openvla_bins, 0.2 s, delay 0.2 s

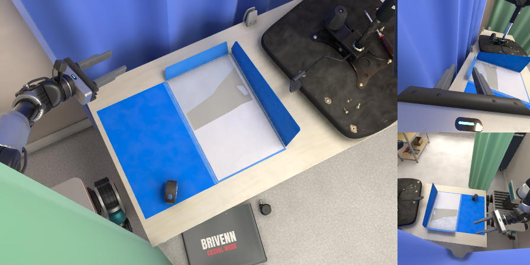R -248 -206 1228, 63 -47 62, 69 71 -16, 54. Camera 1388, 4 -29 -96

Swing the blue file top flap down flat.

152 114 152 114 115 108 62
